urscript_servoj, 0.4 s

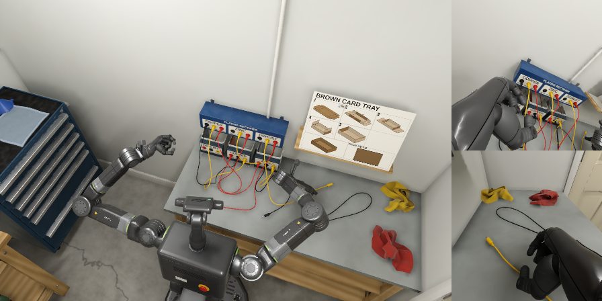R joints 121 38 -129 92 -113 95 -7, 591 -384 73, 50 -24 -83, -37 -93 4, 10, tips 17 29 106, 18 65 108, 6 43 74, -10 40 66, -22 39 59. L joints 146 89 -96 123 103 -54 87, 427 259 372, 30 -85 -42, -94 -34 0, 10, tips 17 -29 106, 18 -65 108, 6 -43 74, -10 -40 66, -21 -39 59. Torso joints 195. Base. Camera -367 -270 1602, 56 20 -81, 33 -95 -1
servoj([2.1184, 0.6680, -2.2594, 1.6013, -1.9791, 1.6588, -0.1190]) # right
rq_move(229) # right
set_thumb([0.017, 0.029, 0.106]) # right
set_index([0.018, 0.065, 0.108]) # right
set_middle([0.006, 0.043, 0.074]) # right
set_ring([-0.010, 0.040, 0.066]) # right
set_little([-0.022, 0.039, 0.059]) # right
servoj([2.5521, 1.5467, -1.6728, 2.1460, 1.8019, -0.9502, 1.5111]) # left
rq_move(230) # left
set_thumb([0.017, -0.029, 0.106]) # left
set_index([0.018, -0.065, 0.108]) # left
set_middle([0.006, -0.043, 0.074]) # left
set_ring([-0.010, -0.040, 0.066]) # left
set_little([-0.021, -0.039, 0.059]) # left
set_torso([0.195])
set_base([0.000, 0.000, 0.0000])

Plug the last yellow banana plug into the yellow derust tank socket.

servoj([1.8983, 0.6343, -2.1550, 1.1181, -2.0709, 1.5093, -0.2733]) # right
set_middle([0.006, 0.044, 0.074]) # right
set_ring([-0.010, 0.041, 0.066]) # right
set_little([-0.021, 0.039, 0.059]) # right
servoj([2.5456, 1.5475, -1.6707, 2.1467, 1.8006, -0.9478, 1.5100]) # left
set_thumb([0.018, -0.029, 0.106]) # left
set_index([0.017, -0.065, 0.108]) # left
set_middle([0.006, -0.043, 0.075]) # left
set_little([-0.021, -0.039, 0.060]) # left
set_base([0.000, 0.000, -0.0004])
